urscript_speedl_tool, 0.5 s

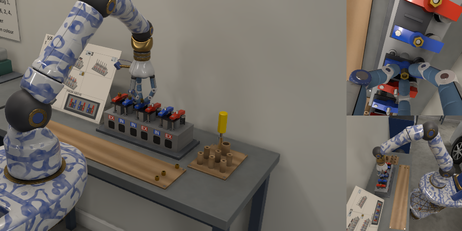R -93 589 1390, 0 100 0, 68 0 73, 17, tips 0 -16 147, 14 8 147, -15 9 147. Base. Camera 737, 2 43 90, 100 -4 0

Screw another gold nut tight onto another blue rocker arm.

speedl(in_tool([0.001, 0.000, 0.001, 0.00, -0.01, -2.14]), a=5)
rq_move(224)
set_thumb([0.000, 0.000, 0.000])
set_index([0.000, 0.000, 0.000])
set_middle([0.000, 0.000, 0.000])
set_base([0.000, 0.000, 0.000])
